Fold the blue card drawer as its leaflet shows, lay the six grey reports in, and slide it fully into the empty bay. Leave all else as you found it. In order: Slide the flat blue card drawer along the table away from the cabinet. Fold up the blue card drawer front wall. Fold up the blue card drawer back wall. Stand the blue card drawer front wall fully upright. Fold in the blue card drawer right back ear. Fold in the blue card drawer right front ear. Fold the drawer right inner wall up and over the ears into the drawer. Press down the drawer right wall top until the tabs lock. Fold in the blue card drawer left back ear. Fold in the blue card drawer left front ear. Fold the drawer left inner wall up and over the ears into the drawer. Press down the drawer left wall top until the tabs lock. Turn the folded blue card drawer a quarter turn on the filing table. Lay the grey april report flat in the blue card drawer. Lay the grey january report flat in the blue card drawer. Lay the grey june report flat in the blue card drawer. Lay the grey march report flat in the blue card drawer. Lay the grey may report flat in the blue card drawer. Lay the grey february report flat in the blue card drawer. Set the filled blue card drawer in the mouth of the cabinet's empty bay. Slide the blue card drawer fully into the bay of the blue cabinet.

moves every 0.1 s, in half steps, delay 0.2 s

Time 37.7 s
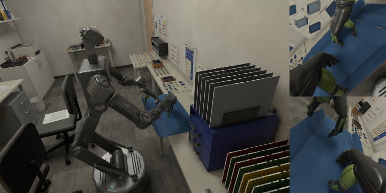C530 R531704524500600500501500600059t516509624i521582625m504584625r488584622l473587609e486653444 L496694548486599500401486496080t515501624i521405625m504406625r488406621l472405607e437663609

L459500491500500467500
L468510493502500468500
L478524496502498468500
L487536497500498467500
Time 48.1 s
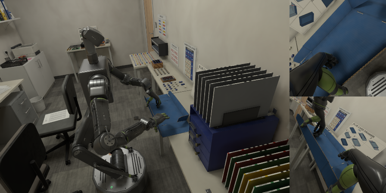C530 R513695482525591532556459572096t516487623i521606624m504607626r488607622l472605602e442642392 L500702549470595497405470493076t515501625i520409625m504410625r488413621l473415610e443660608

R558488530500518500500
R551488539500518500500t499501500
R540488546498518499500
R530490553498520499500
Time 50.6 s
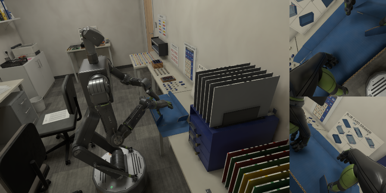C530 R522687508528595518578467553075t516503625i521593626m504595625r488595622l473595607e440677436 L500702549470595497405470493076t515501625i521409625m504410625r488413621l473414610e443660608

R496500449495464506500t500503500i500497500m500495500l500496501
R499500449494464505500m500495500r500496500
R499500449494466505500i500501500m500499500
R498504450496466505500t500514498i500493499m500498499
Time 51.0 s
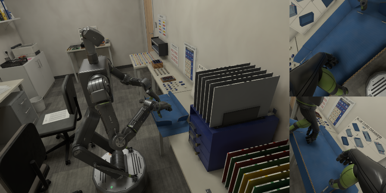C530 R520685497517597518563475574061t515511625i521587626m504587625r488587622l473588609e449667418 L500702549470595497405470493076t515501625i521409625m504410625r488413621l473414610e443660608

R498506450499466504500t500499500i500499500m500498500
R498508450503468502500t500508499i500495500m500495500
R498510450504468501500t500493500i500501500m500499500
R498512450508468499500
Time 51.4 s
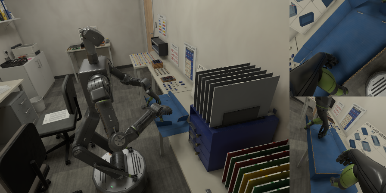C530 R519686486509598519542479588054t515515625i521584626m504584625r488585622l472587609e453654405 L500702549470595497405470493076t515501625i520409625m504410625r488413621l473414610e443660608

R499516449513468500500
R498518450514468498500
R497520452518468496500
R497522455518470496500
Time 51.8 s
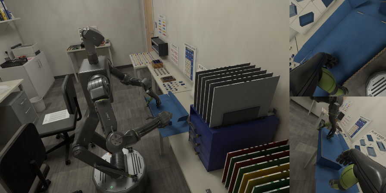C530 R519690475504596528520472594058t515511624i521584625m504584625r488585622l472587609e452648399 L500702549470595497405470493076t515501625i520409625m504410625r488413621l473413610e443660608

R499528459520474497500
R499536472524478498500
R498546483528482499500
R498554493532486502500
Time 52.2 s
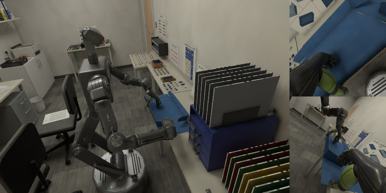C530 R518695465499590543499457590058t515510624i521584625m504584625r488585622l472587609e452652402 L500702549470595497405470493076t515501625i520409625m504410625r488413621l473413610e443660608

R496548505526492502500
R493522522513496503500
R491494531
R492470524498500499500
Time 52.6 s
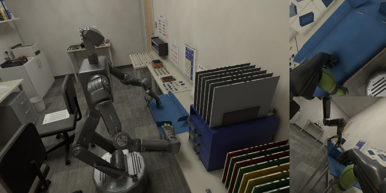C530 R517705465494579561492439578058t515510624i521584625m504584625r488585622l472587609e456659412 L500702549470595497405470493076t515501625i520409625m504410625r488413621l473413610e443660608

R495448519496502499500t500499500m500501500
R498430529488502499500e491474465
R500424546478504498500t500499500i500502500m500502500r500501500l500501500
R501426561472508496500
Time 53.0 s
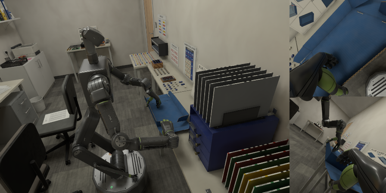C530 R516697471494580559492440580060t515508624i521584625m504584625r488585622l472587609e454659411 L500702549470595497405470493076t515501625i520409625m504410625r488413621l473413610e443660608

R500434576470508497500t499499500i500503500m500502500r500502500l500502500
R501452584470508500500
R503470581470510500500t499500500i500502500m500502500r500502500l500502499
R502482572473510499500
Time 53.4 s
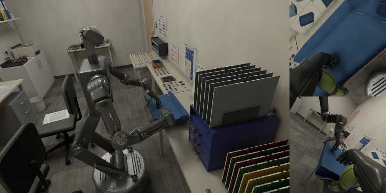C530 R516683484498591540495460591067t516504624i521586625m504586625r488586622l472589609e457652405 L500702549470595497405470493078t515502624i520409625m504409625r488413621l473413610e443660608

R505490536478510498500t499502500
R510498467487508500500t499504501
R514504413494508501500
R515506395497508500500t500504501
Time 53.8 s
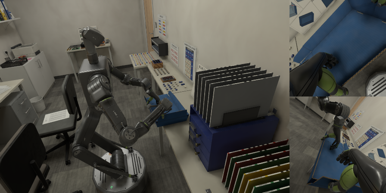C530 R518680493501597522502478597069t515503624i521588625m504588625r488588622l473587610e467651410 L500702549470595497405470493077t515502624i521409625m504410625r488413621l473413610e443660608

R516504394497510500500
R515504395497508500500t500501500
R516510401494508501500t500499499
R514522417494508501500
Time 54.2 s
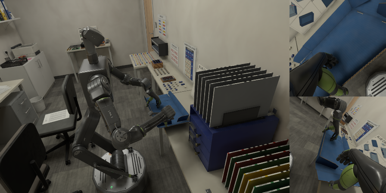C530 R521681470502598520509480598065t515507625i521588625m504588625r488588622l473587610e460644399 L500702549470595497405470493077t515502624i520409625m504410625r488413621l473413610e443660608

R507542439497508500500
R501572473497508500500
R496574512497506500500e495526514
R493528555
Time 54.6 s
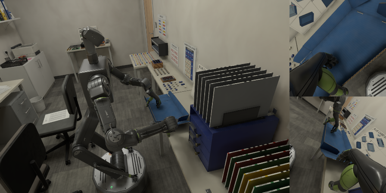C530 R523689453503598518515482597066t515506624i521588625m504588625r488588622l473587610e454639394 L500702549470595497405470493077t515502624i520409625m504410625r488413621l473413610e443660608

R490484588500498500500m500504501
R489468605499494502500i501509500m500509501
R493464604498490503500i502511499m501510501
R501466590496488502500i501509500m501509501
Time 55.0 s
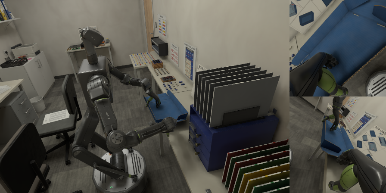C530 R523691464504598518517481597060t515506624i520581625m504581624r488588622l473587610e454644397 L500702549470595498405470492074t514501624i519412625m503411625r488413621l473413610e443660608

R507466566497490500500i501500500m501503500
R506476545498490499500i500497500m500500501
R506486532498490499500t500503501i499500500m500501500r500499500l499502499
R505496529498490499500t501512500i499496500m500498499
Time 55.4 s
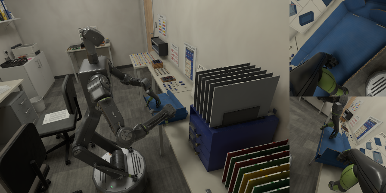C530 R523685481501599517510483598069t515506624i522589625m505591626r488588622l473587610e464647405 L500702549469595497405469493074t515502624i519413625m504412625r488413621l473413610e443660608

R505502529498490499500t501520498i499492500m500496499r500498500l499501499
R505506526499492502500t502528495i500486499m500492499
R505508526499492502500t500493500i500499500m499497500r500497500l500497500
R506512525498490499500l500502499
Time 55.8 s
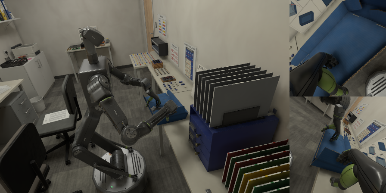C530 R525685487501599516502484599048t516521624i521583625m505586625r488587622l473585610e469649410 L500702549469595497405469493074t515502624i519413625m504412625r488413621l473413610e443660608

R506514525498490499500t499482502i500505500m499500500r500498500l499502499
R506518522497492500500i500504500
R507522521497492500500t500499500m500498500r500498500
R509526517497492500500i500506501m500499501
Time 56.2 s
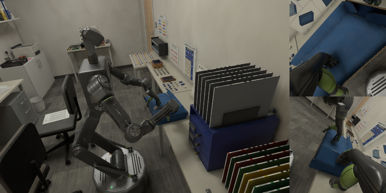C530 R526687492499599516495484599054t515512624i521578625m504583625r488584622l473582611e473651415 L500702549469595497405469493074t515502624i519413625m504412625r488413621l473413610e443660608

R509524512497492498500t500501500i500507501
R505518506i499508501
hold
Rm500503501
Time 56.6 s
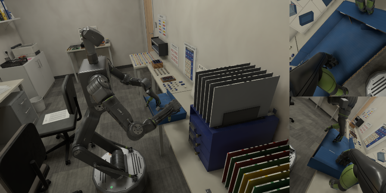C530 R527691495499599515489485598054t515511624i521581625m504580625r488582622l473582611e476652420 L500702549469595497405469493074t515502624i519413625m504412625r488413621l473413610e443660608

Ri500498500
Ri500497499m500504501
L490514500
R500506500i500497500m499505502 L487482500
L490444500
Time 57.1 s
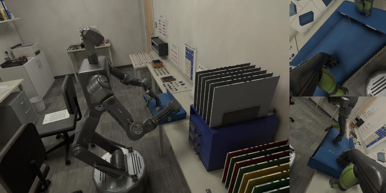C530 R527691495499599515489485598055t515512624i521584625m505580624r488582622l473582611e476652421 L500702549469595497405469493075t515501624i519412625m504411625r488413621l473413610e443660608

Rm499505502 L515430507501500496500t500501500i500496500m500496500r500492500l500492497
L536448515502500484500t500501500
Ri501498500m499505502 L559470525504500475500
L576486529503500470500l499495498
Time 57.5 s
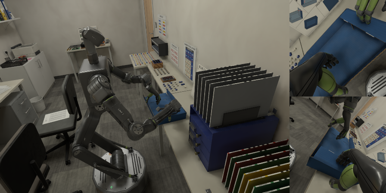C530 R528691495499599515489485598055t515512624i521582625m505581625r488582622l473582611e476652420 L502691550471596498405471493078t515500625i521408625m504407625r488409622l473411609e447658608

L582494531501498466500
Ri500499500m498505502 L582494531503498464500
L582496531503498464500e499494507
Rm498506502 L582498531503498464500e499496504
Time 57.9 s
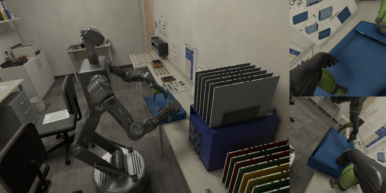C530 R528691495499599515489485598054t515512624i522581625m504581625r488582622l473582611e476652420 L519688556494600500401494492080t515501625i521406625m504406625r488406621l473407608e448655610

Ri500501500 L576504529503498464500e496504499
L563516523503500467500
Rm500504501 L537542514503500470500
L511562506502498474500
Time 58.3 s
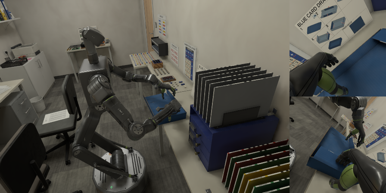C530 R528691495499599515489485598055t515512624i521581625m503583626r488582622l473582611e476652420 L538689562519598502402519491080t515501625i521406625m504406625r488406621l473407608e448655611

L491552498501500483500
Rm500503501 L481526495
L480512497
L485508496
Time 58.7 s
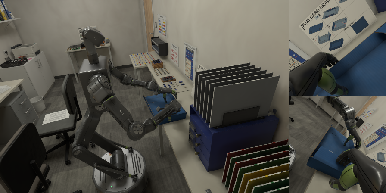C530 R528691495499599515489485598056t515512624i521582625m504583625r488582622l473582611e476652420 L541699563534594503406534491080t515501625i521406625m504405625r488406621l473407608e442661608

Rm500502501 L490506497
hold
Li501504501
Rm499501501
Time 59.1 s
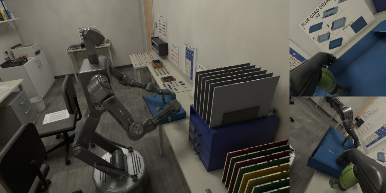C530 R528691496499599515489485598056t515512624i521582625m504583625r488582622l473582611e476652420 L538701563534594503406534491081t515501625i521403625m504405625r488406621l473407608e439662608

Li501505501
Rm499500501 L498506499i501506501
L498510499
L496514499
L496516499i500506502
Lt501499500
Rm501500500 L497516500i500507501
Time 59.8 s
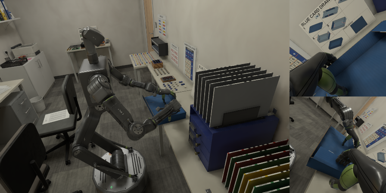C530 R528691496499599515489485598055t515512624i521582625m503583626r488582622l473582611e476652420 L539701563534594503407534491081t514501625i521404625m504405625r488406621l473407608e439662608

hold
Lt502499500i501508501
hold
R498504499499500502500m500500501
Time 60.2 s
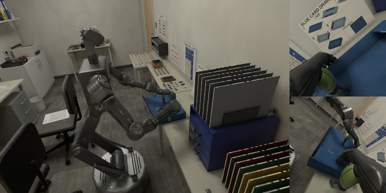C530 R528691495499599515489485598055t515512624i521582625m504582625r488582622l473582611e476652421 L539701563534594503406534491080t514501624i521406625m504405625r488406621l473407608e440662608

hold
Li500505500
Rl499503499 Lt503499500i500504500
Lt503499500i500503500
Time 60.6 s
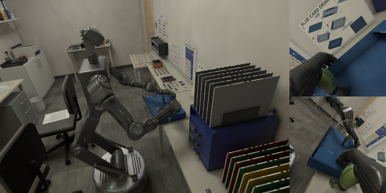C530 R528691495499599515489485598055t515512624i521582625m504582625r488582622l473582611e476652421 L539701563534594503406534491079t514501624i522408626m504405625r488406621l473407608e440662608

R498506506499498502500m500499500 Li500502500
R500518526500490500500 Li499501500
R502528540502484501500
R505530526500486500500m500502501 Lt504499501i499501501
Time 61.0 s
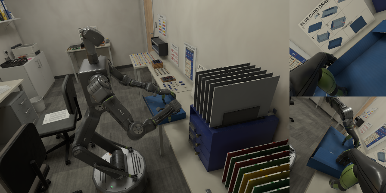C530 R528692496498599515489485598054t515512624i521582625m504581625r488582622l473582611e476652421 L538701563533594503406533491078t514500624i522408626m504405625r488406621l473407608e440662608

R508526509498490499500t500502500i499499500m500500501r500496500l500501498 Li500501501
R509522502496492499500t500508500i499496500m500498500r500493500l500496498 Li500501500
R509520502493490499500 Li500501500
R508518499490490497500
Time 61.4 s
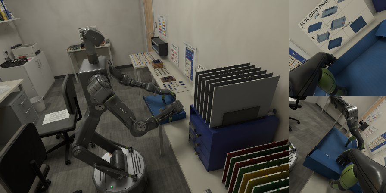C530 R529697501497599516479484596055t515512624i521582625m504582625r488582622l473582611e479654428 L538701563533594503406533492079t514500624i521407626m504405625r488406621l473406608e440662608

R510516497488492496500t500505500i500496500m500496500r500498499l499497500 Lt504500501
R508514499484492495500i500495500m500496500 Li500501500
R509510502482492494500t500504500m500496500l500497500
R507508501482494494500t500504499i500494499m500496499l500497500 Lt504500500
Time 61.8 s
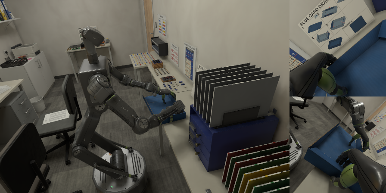C530 R531701501497600509472491595044t515520624i521579625m504579625r488576622l473577609e483653433 L538701563533594503406533492079t515500624i521407626m504405625r488406621l472406608e440662608

R505506496485496493500t500497500i500497500m500497500l500501500 Li501500500
Ri500497500
Ri500497500l500503500 Lt504501500
hold
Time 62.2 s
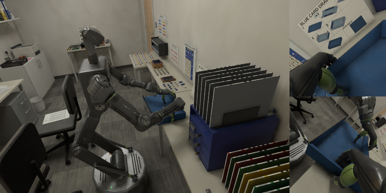C530 R533703501501600496467504594037t515524624i521576625m504575625r488575621l472574609e486651436 L538701563533594503406533492079t515500625i521407625m504405625r488406621l472406607e440662608

Li499499500
Rt500505500i500499500m500499500r499496501l500496500
R497500498m500500501
R496500499m500501500r500496500l500496500
R496500499497500500500t500504500i500499500m500500499r500494500l500495500 Lt504501500
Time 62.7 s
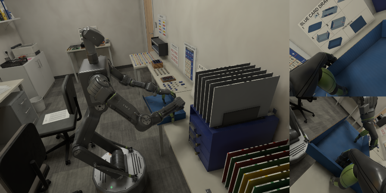C530 R533703501502600496467505594040t515520624i521576626m504575625r488574621l472576609e486651436 L538701563533594503406533492079t515500625i521406625m504405625r488406621l472406607e440662608

Rm500500499r500497500l500495500
R498500499500500500500t500503500r500499500l500495500
Rt499503500r500500499l500494500
Rt499503500l500494500
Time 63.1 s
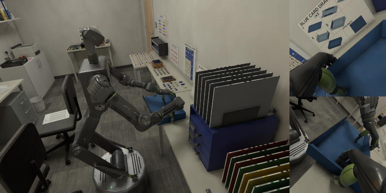C530 R532703501502600495467506594034t516526624i521576626m504575625r487570622l472569609e486651436 L538701563533594503406533492080t515500624i521406625m504405625r488406621l472406607e440662608

Rt500503500l501494500
Rt501508498i500494499m500498500l501508500
Rt502522492i500486497m500494499r501497499
R498498499t504534485i499479495m500490498r501495499 Li501501500
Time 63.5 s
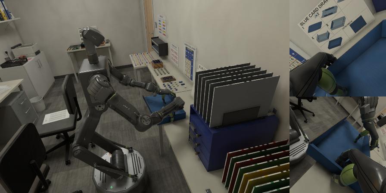C530 R532703501502600495467505594032t515528624i521576626m504575625r487571621l472562609e485651436 L538701563533594503406533492080t515500624i521405625m504405625r488406621l472406607e440662608

Rt504534484i499480494
Rt504532485i499482495m500493498r500497500l500498500 Lt505501500
Ri500481495m500493498r500497500
R498494506504500501500
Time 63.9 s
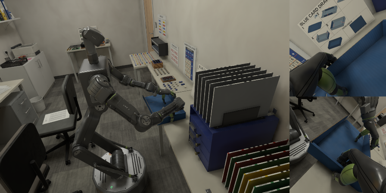C530 R532704500502600495467506594019t515535622i521570624m504569624r488567621l473572609e485651435 L539701563533594503406533492080t514501624i521406625m504405625r488406621l472406607e440662608

R499494504509500502500r500497499 Li499500500
R499494504510498503500r500496499
R500492503510498503500
R498492503510500503500 Li500501500
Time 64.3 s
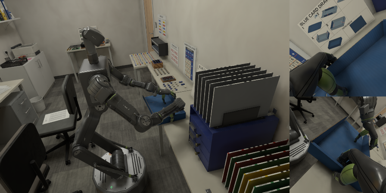C530 R532703499501600498467503594017t515536623i521568625m504568624r488566621l473569610e485652435 L539701563533594503406533492080t515501624i521406625m504405625r488406621l472406607e440662608

R498492503510500503500t504531484i499481494m501493498l500497500
R499492504510500503500i499481494 Lt506500500
R502492504508500503500t504530485i499481494m500493498r500496499
hold
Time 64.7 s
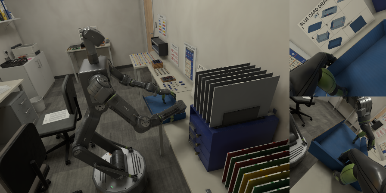C530 R532704499499600504467495594013t516539622i521567625m504566623r488564621l473569610e484652434 L538701563533594503406533492080t514501624i521406625m504405625r488406621l472406607e440662608

R498490509503500500500t504528486i499482494m500493498r500496499l500498500 Lt506500501
Rt504528486
Ri499483494r501497499
Rt504527486i499484494m500495499r501497499l500498500
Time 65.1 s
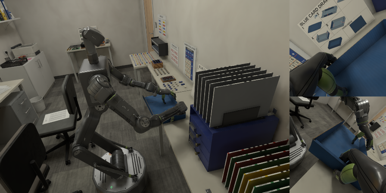C530 R532703498497600507467492594007t515542622i521564624m504563623r487562620l473566610e484652434 L538701563533594503406533492080t515501624i521406625m504405625r488406621l472406607e440662608

Rt504527486m500495499r500499500
Rl500498500 Lt507500500
Ri499484494
Rm500495498r500499500
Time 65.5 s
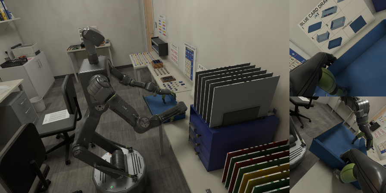C530 R532703498497600507467492594002t516543622i521561624m504560623r488560620l473563610e484652434 L538701563533594503406533492080t514501624i521406625m504405625r488406621l472406607e440662608

Rr500498500
R499494512498500499500t503524488i499486495m500496498 Lt508499501
R499498514485500493500t502519491i499489496m500497499r500499500 Li501501501
R498502516477498490500t501516493i499491497m500498499
R497506513485498493500t501513495i499493498m500499500
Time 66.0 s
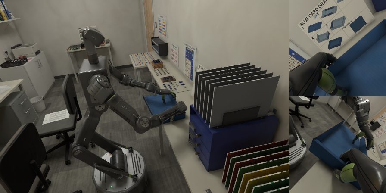C530 R532704498498600504467495594002t516543622i521561624m504560623r488559620l473563610e484652434 L538701563533594503406533492080t514501624i521406625m504405625r488406621l472406607e440662608

R499510512t500512495i500494498
R500512510t500511496i500495499m501500500r500500501
Ri500497499 Li499503500
R499512507m500502500
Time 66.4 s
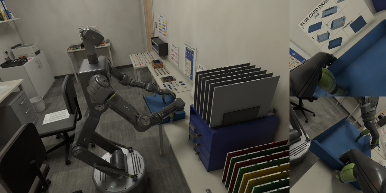C530 R532704499502600495466505594003t516541623i521560624m504560623r488559620l473563610e485651435 L538701563533594503406533492080t515500625i522405626m504405625r488406621l472406607e440662608

hold
Lt508500500
hold
Rt500519492i499495499m500498500
R498514506t502530484i499489496m500495498r500498499 Lt508500500
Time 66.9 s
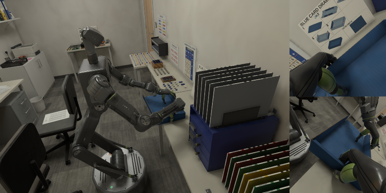C530 R532704499501600495466505594005t516540623i521559623m504562623r488559621l473563610e485651435 L538701563533594503406533492079t515500625i521406625m504405625r488406621l472406607e440662608

Rt503532483i499488496m500495498
Rt504533482i499486495m500496499r500496499l500499500
R499514507
Rr500498500 Li500502500
Rr500501500 Lt508501500
hold
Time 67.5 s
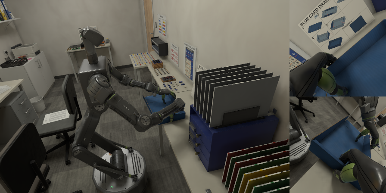C530 R532704499501600495467505594002t516541623i521559623m504558623r487557621l473562610e485651435 L538701563533594503406533492079t515500624i521406625m504405625r488406621l472406607e440662608

hold
R499516507t504530484i500487496r500499500
Rt503524488i500490497m500499500
Rt502520491i500493498m500501500
Rt501518492i499494498r500501500
Rt501516493i499496499m500502500
Rt500514494
Rt500513495i500497500m500501501
Rm500501501
Rt501516493i500496499m500500501r500499500
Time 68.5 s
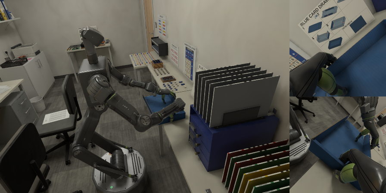C530 R532704499501600495467505594004t516540623i521559623m504560623r487558621l473562610e485651435 L538701563533594503406533492079t515500624i521406625m504405625r488406621l472406607e440662608

R498518506t503528487i499490497m500497499r501498499
Rt504533482i499487495m500495498r501497499
Rt504534481
R498520506i499486495
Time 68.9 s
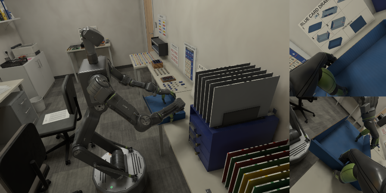C530 R532704499502600495467505594003t517540623i521558623m504559623r488557620l473562610e485651435 L538701563533594503406533492079t515500624i521406625m504405625r488406621l472406607e440662608

Li499501500
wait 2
R500514503 Lt508502500
R500508500498500499500t502526487i499490496
R502506501t501509497i500496499m500499500r500499500
R500504503t500498500i500501500m500501500r500501500l500501500 Li500501501
R500494503t500496500i500503500m500503500r500503500l500504500
